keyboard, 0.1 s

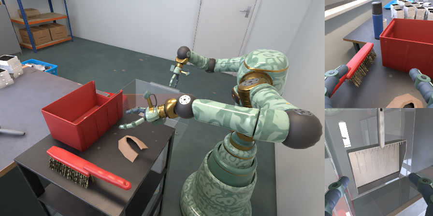R 91 473 862, -24 88 -41, -41 -47 -78, 64, tips 0 -38 97, 0 37 97. L -76 341 413, -94 34 2, 7 12 99, 66, tips 0 39 96, 0 -38 97. Camera 720, 4 58 81, 100 -8 0

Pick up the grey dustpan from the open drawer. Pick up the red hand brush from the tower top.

R> a5 f2 s15 i4 l2 L> a3 f9 s18 e2 l1
